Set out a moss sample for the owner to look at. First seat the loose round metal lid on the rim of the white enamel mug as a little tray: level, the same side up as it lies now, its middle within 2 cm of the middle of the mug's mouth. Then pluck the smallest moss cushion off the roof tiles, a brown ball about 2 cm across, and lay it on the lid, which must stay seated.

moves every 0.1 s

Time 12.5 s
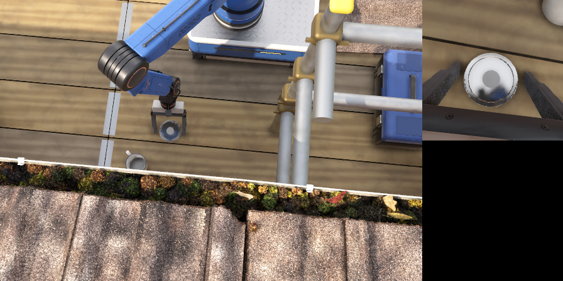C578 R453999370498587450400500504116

R500501500500500500460
R500501500500500500460
R500501500500500500460
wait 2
R500501500500499500490
R501499500500500500490
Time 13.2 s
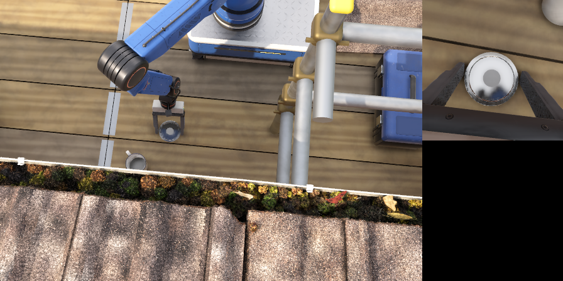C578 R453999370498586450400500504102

R500492500500501500490
R500482500
R500468500500503500500
R499457499500504500500
R496451497500505500500
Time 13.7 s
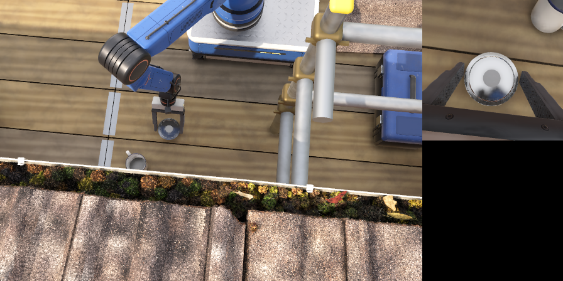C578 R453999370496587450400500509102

R489451494500505500500
R479457488500506500500
R469466482500507500500
R462479477500506500500
R459489476500505501500
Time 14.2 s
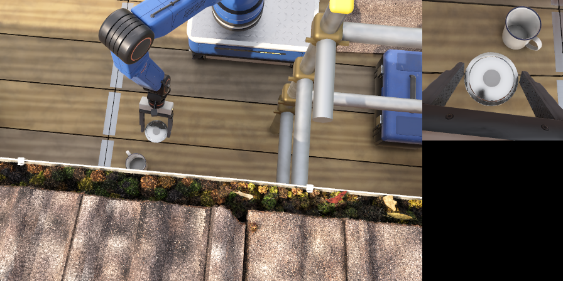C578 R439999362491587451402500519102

R460495476500505501500
R465497479500505501500
R475498485
R484498491
R492497496500501500500
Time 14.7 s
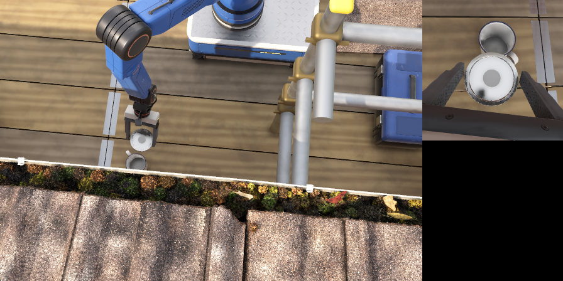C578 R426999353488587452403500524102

hold
hold
R501498500
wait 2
R499498495
R497499487
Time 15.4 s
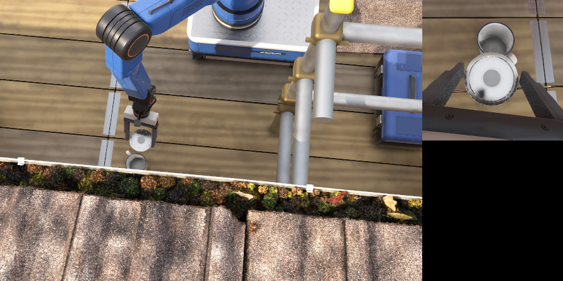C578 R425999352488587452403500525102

R493501475
R490502465
R488504458
R488506456
R490511466
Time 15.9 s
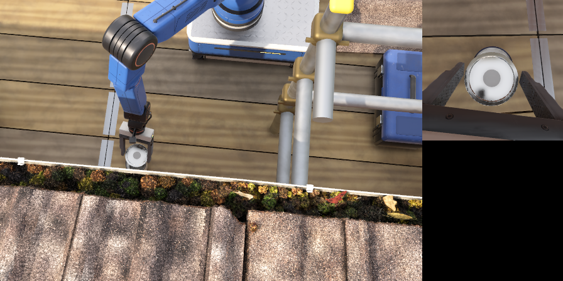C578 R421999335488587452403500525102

R495515481
R499515494
R500510499
R500505501
hold
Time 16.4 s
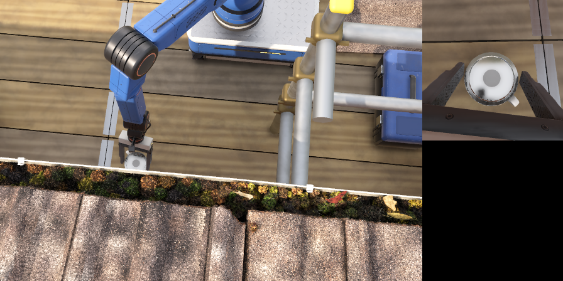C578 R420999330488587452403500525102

R500499500
hold
R500499500500500500517
hold
hold
hold
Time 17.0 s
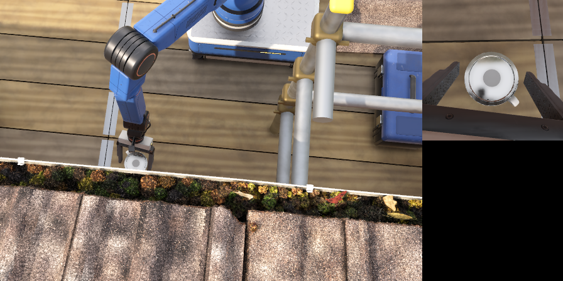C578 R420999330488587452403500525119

R500498500
R500490500
R500481500
R502466499
R504454499499499500500
